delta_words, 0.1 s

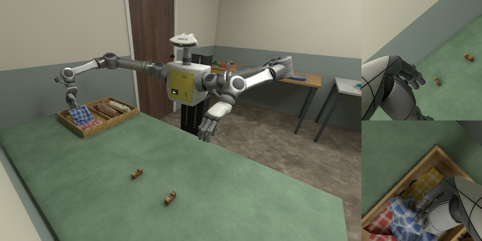R -681 491 993, 64 62 -45, -62 77 18, 0, tips 19 52 131, 27 63 136, 6 60 135, -11 55 132. L 125 386 563, -13 98 -16, 64 20 74, 64, tips 12 -11 134, 25 -91 135, 7 -91 135, -12 -91 131. Base. Camera 1410, 1 50 87, 100 -3 0

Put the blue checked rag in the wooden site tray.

R left 7 down 4 away 6 tipaway 1 tipleft 1t502520490i495481492m500492496r500500500 L right 0 tipaway 0 open 1t500500500i500500500m500500500r500500500 B500500500
